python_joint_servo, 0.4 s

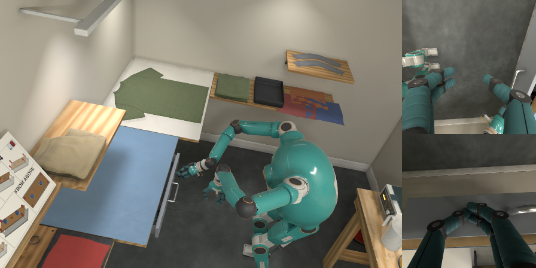R joints 88 39 -86 86 16 -61 6, 674 -79 732, 79 1 -62, -1 100 0, 0, tips 0 -5 145, 12 4 146, -12 3 146. L joints 113 73 -90 123 -90 74 74, 447 182 862, 9 0 -100, 100 0 9, 50, tips 0 34 145, 12 -33 147, -12 -33 147. Torso joints 404. Base. Camera 528 1424 2351, 3 -77 -64, -98 -14 13
right.servo_j([1.541, 0.683, -1.492, 1.500, 0.274, -1.069, 0.100])
right.gripper.move(0.000)
right.move_thumb(0.000, -0.005, 0.145)
right.move_index(0.012, 0.004, 0.146)
right.move_middle(-0.012, 0.003, 0.146)
left.servo_j([1.976, 1.274, -1.568, 2.140, -1.577, 1.286, 1.296])
left.gripper.move(0.050)
left.move_thumb(0.000, 0.034, 0.145)
left.move_index(0.012, -0.033, 0.147)
left.move_middle(-0.012, -0.033, 0.147)
torso.move(0.404)
base.move(0.000, 0.000, 0.000)

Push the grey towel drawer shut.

right.servo_j([1.541, 0.672, -1.491, 1.462, 0.267, -1.037, 0.090])
right.move_thumb(0.000, -0.003, 0.144)
right.move_index(0.012, 0.002, 0.146)
left.servo_j([1.976, 1.274, -1.568, 2.139, -1.577, 1.286, 1.295])
left.move_thumb(0.000, 0.035, 0.146)
left.move_index(0.012, -0.033, 0.146)
left.move_middle(-0.012, -0.032, 0.147)
